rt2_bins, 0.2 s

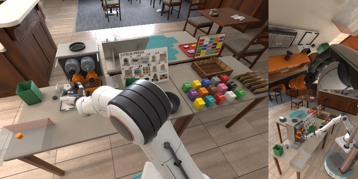R 422 726 230, 82 57 1, -44 63 -64, 23, tips 22 44 176, 34 91 178, 9 85 177, -15 61 79, -31 59 72. Base. Camera 15 186 827, 63 23 -74, 34 -94 0

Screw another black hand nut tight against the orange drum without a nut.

0 132 132 129 128 128 128 239 128 128 128 128 128 128 128 128 128 128 128 128 128 128 128 128 128 128
